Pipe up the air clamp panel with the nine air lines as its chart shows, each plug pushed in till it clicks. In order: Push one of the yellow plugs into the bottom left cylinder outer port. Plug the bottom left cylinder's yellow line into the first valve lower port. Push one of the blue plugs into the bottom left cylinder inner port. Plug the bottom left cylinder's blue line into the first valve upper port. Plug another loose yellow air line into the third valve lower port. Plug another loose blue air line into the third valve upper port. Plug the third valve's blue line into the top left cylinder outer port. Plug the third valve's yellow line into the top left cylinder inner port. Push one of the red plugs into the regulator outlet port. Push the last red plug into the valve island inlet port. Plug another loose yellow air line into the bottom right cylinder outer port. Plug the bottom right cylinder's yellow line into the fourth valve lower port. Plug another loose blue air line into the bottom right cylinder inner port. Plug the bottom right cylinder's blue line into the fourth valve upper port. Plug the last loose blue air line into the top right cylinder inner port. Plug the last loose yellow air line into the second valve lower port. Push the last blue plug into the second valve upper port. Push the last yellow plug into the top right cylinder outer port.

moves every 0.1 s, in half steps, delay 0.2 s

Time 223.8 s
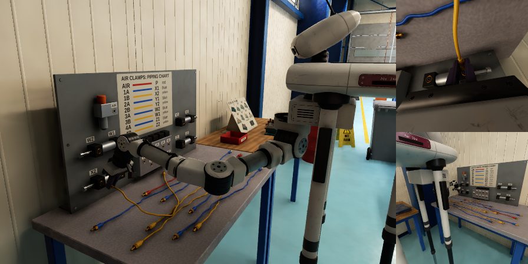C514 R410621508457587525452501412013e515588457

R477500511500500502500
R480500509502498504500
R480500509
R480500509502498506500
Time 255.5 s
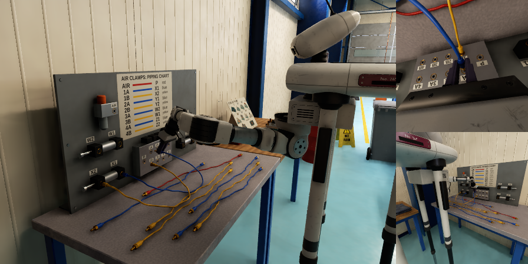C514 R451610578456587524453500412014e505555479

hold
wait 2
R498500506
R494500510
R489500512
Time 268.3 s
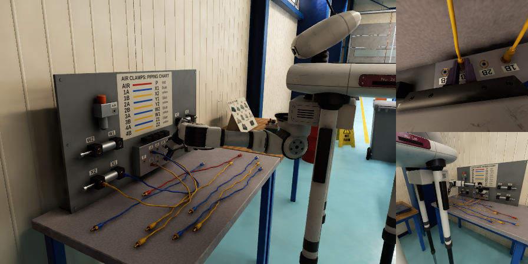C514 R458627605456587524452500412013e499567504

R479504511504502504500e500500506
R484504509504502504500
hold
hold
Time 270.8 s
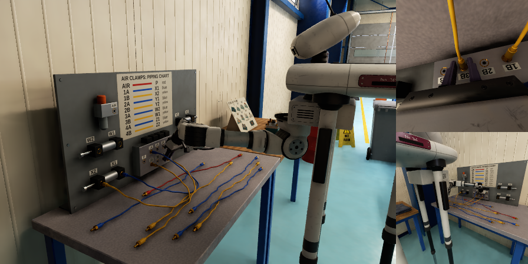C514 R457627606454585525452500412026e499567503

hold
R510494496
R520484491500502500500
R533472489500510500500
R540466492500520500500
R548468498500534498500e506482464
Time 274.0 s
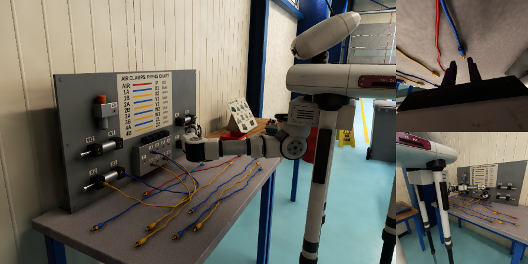C514 R506634626525587544413500549026e499584512

R500536502
R500530502500498500500
R502524500
R502516500
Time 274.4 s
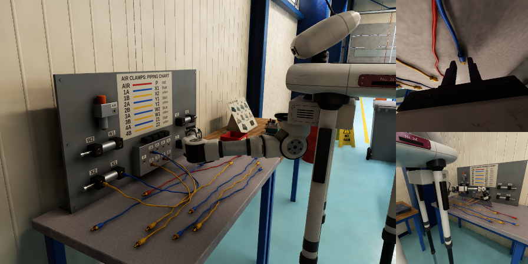C514 R506641628524586544412500548026e500587512

hold
R498502500
hold
hold
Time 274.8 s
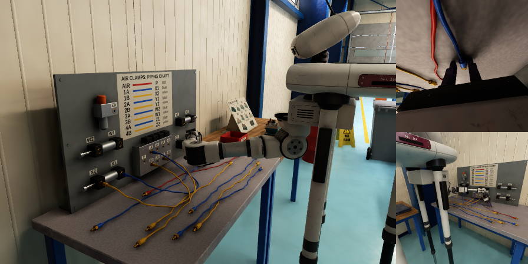C514 R506643628524586544412500548026e500588512

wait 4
R498502502
hold
hold
R500502500
R500502500500500502474
hold
hold
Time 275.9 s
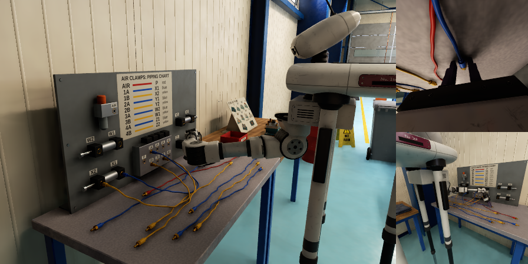C514 R506643628524586544412500548026e500588512

hold
hold
hold
hold
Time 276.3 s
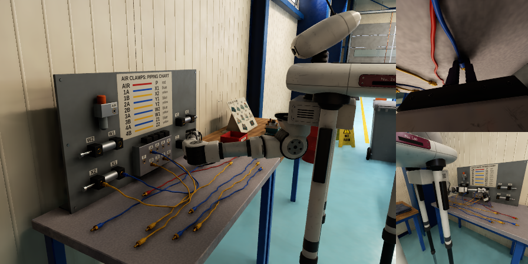C514 R506643628524587544412499548013e500588512

hold
R502494500498500498500
R502482500498498498500
R502460498500488500500
R504440492500478500500e495460482
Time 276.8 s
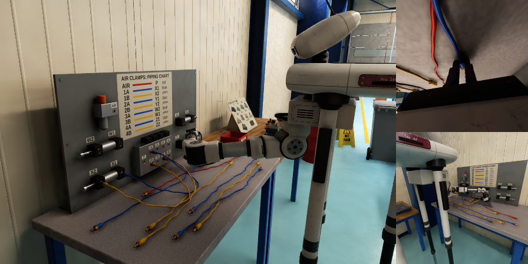C514 R506641628524587544412501547013e500587513

R511418482500466500500e493438468
R517404471500458500500e494426458
R528400453500450500500e500418444
R535400435500446498500e507414432
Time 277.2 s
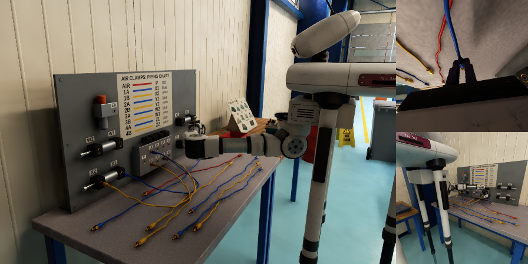C514 R508626624513587548404500527013e499576506

R538412418500444498500e515414425
R528424405500444498500
R498444402500444500500
R462460406498444500500
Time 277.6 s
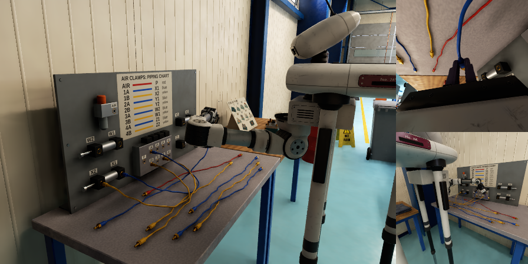C514 R516606605492586550401500483013e502559491

R421476436498444498500e522466449
R391488469498444498500e511474484
R374498496498444500500e499480520
R371502510500444502500e492488540
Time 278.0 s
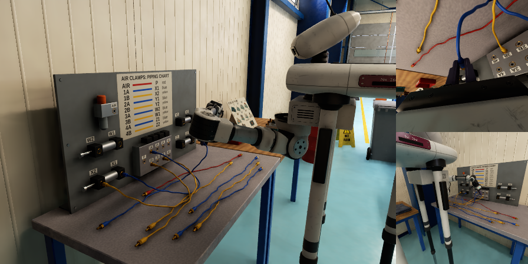C514 R502602595476587544413501451013e506551480

R375510518500444502500e490490556
R383518523500446502500e487498565
R403528526500456502500e485510565
R425534523500466502500e487514557
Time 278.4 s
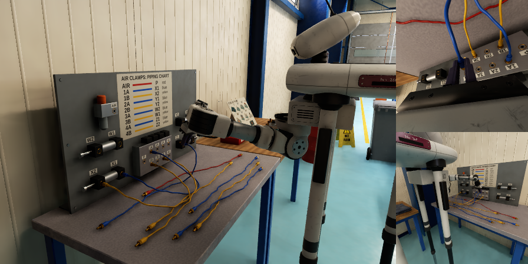C514 R476604598462587531439501421013e504549490

R453532516500480502500
R473524511
R488514507
hold
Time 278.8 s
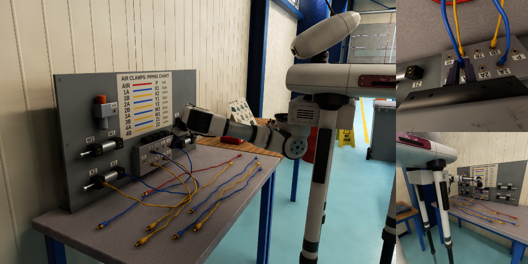C514 R465610601457587524452501412013e502552498

hold
hold
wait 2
R494500504
R488498507
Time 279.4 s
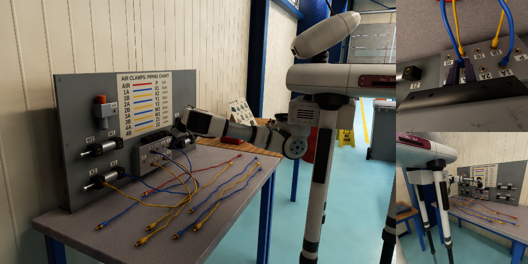C514 R465610602456587524452501412013e502553499

R484498509498500500500
R481498511
R481500511500500502500
R480500509
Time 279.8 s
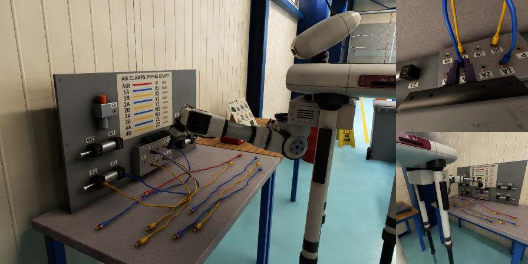C514 R461610604457587523452500412013e501554501

R482500509502500502500
R482500509502500504500
R484500509
R486500507502500504500
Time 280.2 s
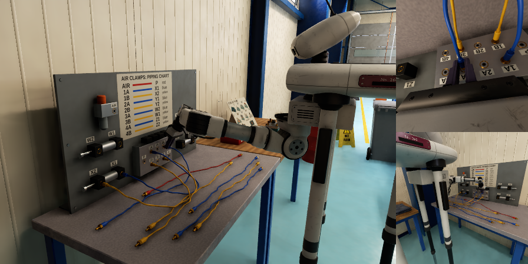C514 R458610605456586524452500412013e501555503

R486500507
hold
hold
hold
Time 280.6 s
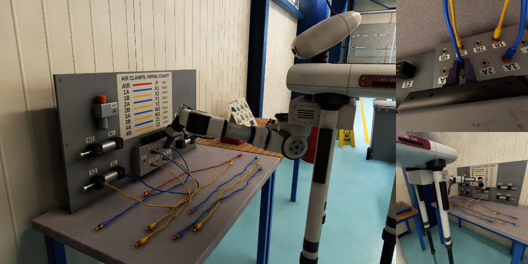C514 R457610606455586524452500412013e501555504

R498500502
R500500500e502492494
R502500498
hold
R504498498
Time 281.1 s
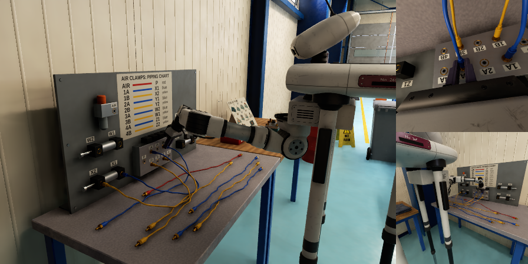C514 R457610606454586524452500412013e501554504

hold
hold
R500500500
hold
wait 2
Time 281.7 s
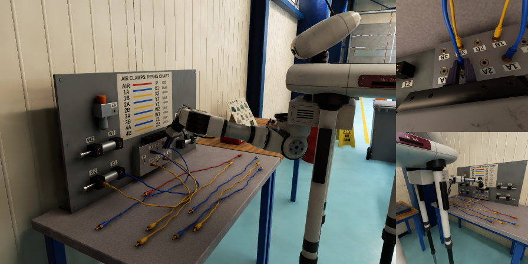C514 R457610606454585525452500412013e501555504

R500500500500500500513
hold
hold
hold
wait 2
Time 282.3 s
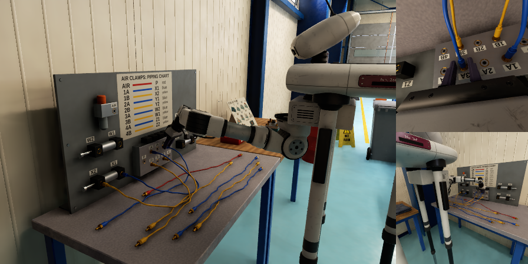C514 R457610606454585525452500412026e501555504

hold
hold
R502498498
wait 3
R508492494
R515480485502498498500
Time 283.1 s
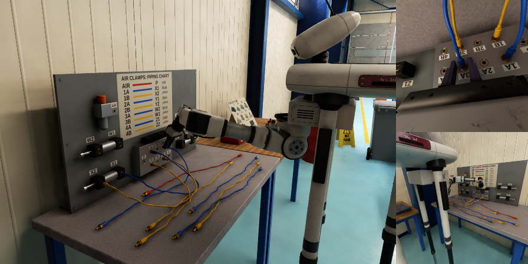C514 R457610606454585525452500412026e501554503

R518468459502492498500
R513464431500482500500e514466445
R496472400500470500500e519466431
R479484377500460498500e521474423
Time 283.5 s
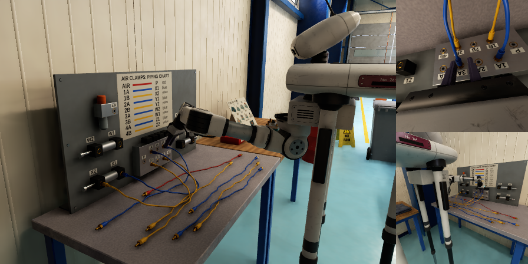C514 R460604595452585521460500408026e503550496

R464498366500456498500e521486423
R456504364498456500500e523488429
R450508366498454500500e523494435
R450508368500454498500e523496441
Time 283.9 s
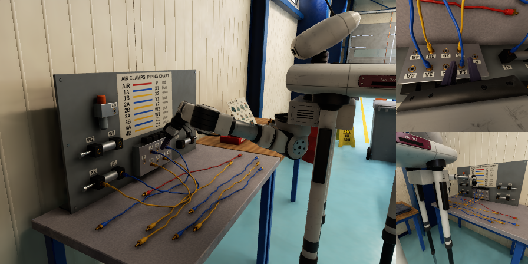C514 R453603568449586506489501401026e507546480

R450508368500454498500e522498447
R450508368498456500500e522500451
R450508368498456500500e520504457
R450510370500454500500e518504463
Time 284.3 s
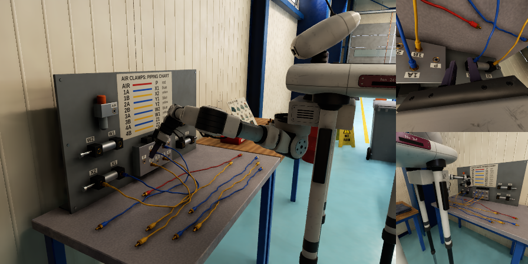C514 R444605544450586492518501402026e512546469

R450516370500454500500e515508467
R452520372500456500500e511512472
R452526374500456500500e507518478
R452530374500456500500e501524484
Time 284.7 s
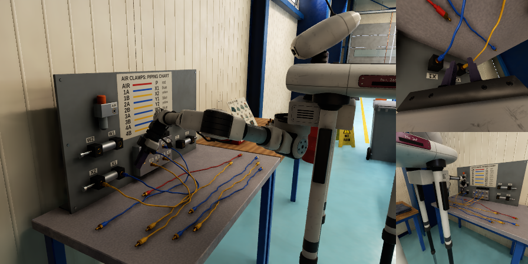C514 R434608518455586476548501412026e515548462

R451538378498456500500e496528492
R453544380498458500500e492532498
R457554384500458500500e486540503
R459558392500460500500e484544509
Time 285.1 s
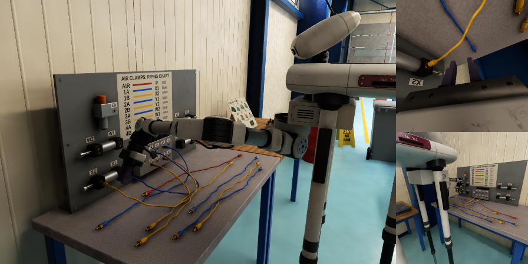C514 R424615492466587464573500431026e515554460

R466562416500466502500
R477562441498472502500
R487550467
R493534488
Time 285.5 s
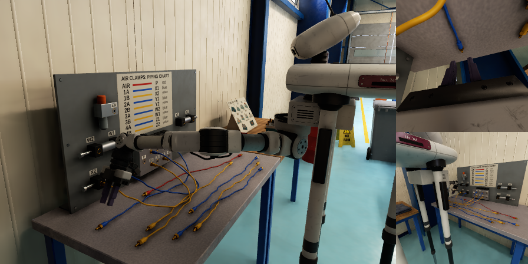C514 R417628474476587457588500452026e511563462

R498516498500500500500
R500506500
R500502500
hold
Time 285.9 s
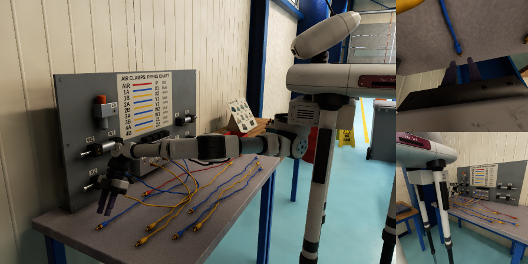C514 R416633472477587456589500454026e510566463

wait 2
R498506504
R498514506
R498526506
R498534506500502502500
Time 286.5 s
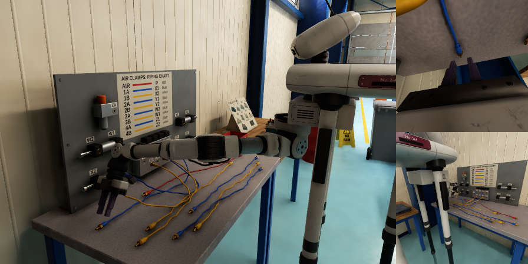C514 R415634473477587456589500454026e510567463

R498538504
R500534502500502500500e496514504
R500524502e496506506
R500514502
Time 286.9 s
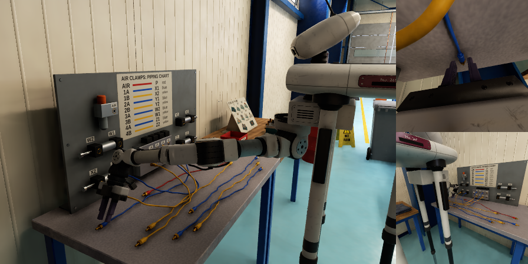C514 R415641473476587456588501453026e509571464

hold
R500502498
hold
hold
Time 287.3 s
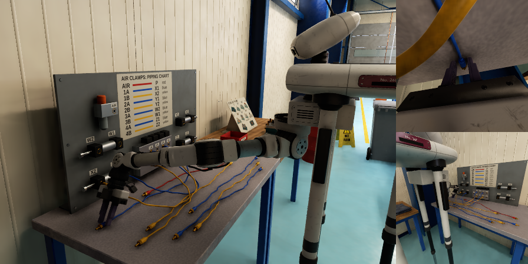C514 R415643474476587456588501453026e509571464

hold
R500500500500500500474
hold
hold
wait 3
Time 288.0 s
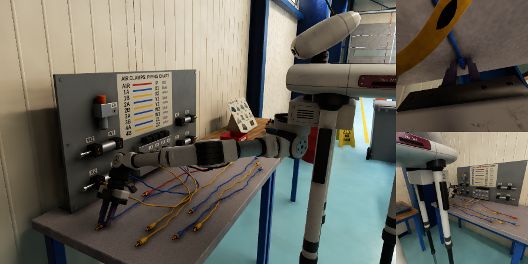C514 R415643473476587456588501453014e509571464

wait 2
R500490500
R500480502500502498500
R500464500500512498500
R502452500500522500500
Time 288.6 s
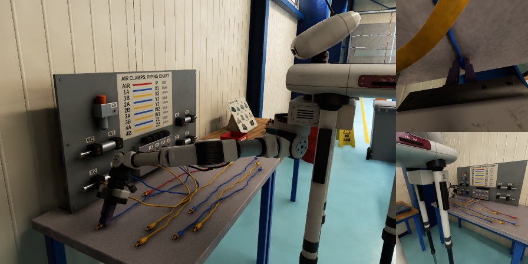C514 R415641474476587456588500453013e509571464

R502436500500534500500
R502424502500544498500e532450459
R502412504500550498500e538444458
R502406506500554500500e540448458
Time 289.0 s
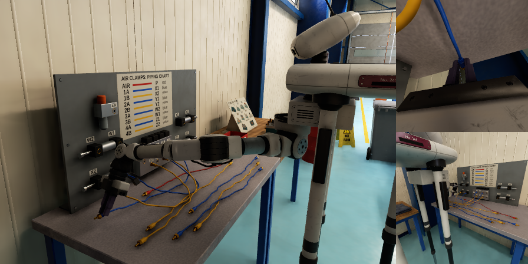C514 R415629474467587462575500434013e514563457

R501406512502556500500e542456460
R503406516502556498500e537462468
R503408526500554498500e531468477
R502412536500554500500e525474483
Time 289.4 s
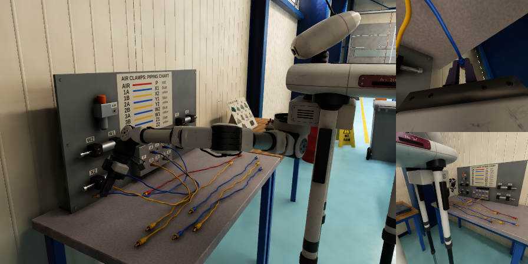C514 R416609476455587478544500410013e522553449

R504418548500556500500e516480491
R505426558502556500500e508486496
R505436568502556498500
R503442574500556500500
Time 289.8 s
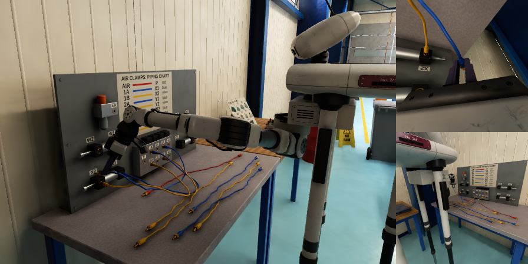C514 R417592485450587497506500400013e526549447

R499450576500556500500
R493458574500554500500
R481486561500546498500e466514535
R472516545500534500500e467520533
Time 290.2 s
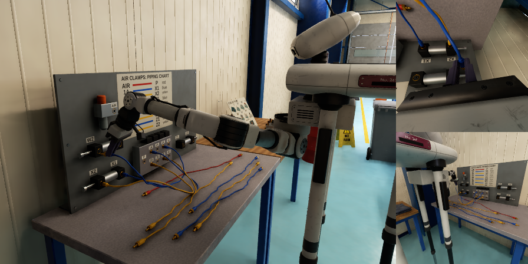C514 R417581502453587518463500407013e522550450

R473528527500518500500
R481524515
R492512506
hold
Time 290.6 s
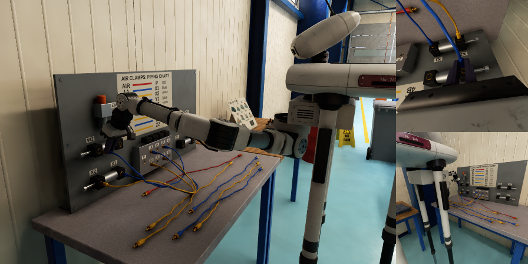C514 R412585507456587524453500412013e517554456

R498500500
R498500500500502500500
R500500500
hold
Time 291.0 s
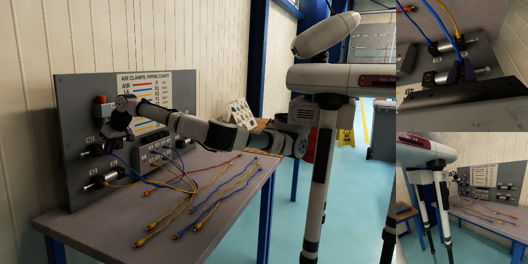C514 R412586508456587524452500412013e517554456

hold
hold
R496500504
R490498510
R485498511
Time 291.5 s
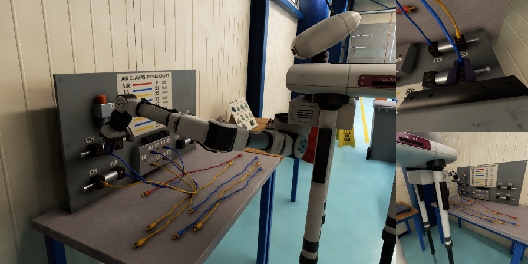C514 R412586507456587524452500412013e516554456

R483500511
R481500511
R479500511500500502500
R479500511502500504500
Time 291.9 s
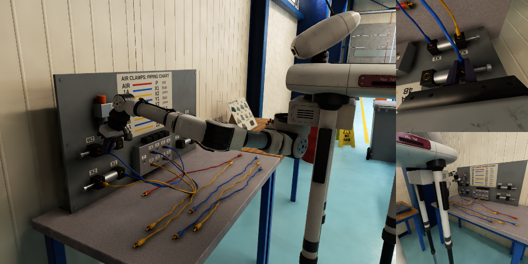C514 R409586510456587524452500412013e514555460

R480500509
R480500509502498506500
R477500511
hold
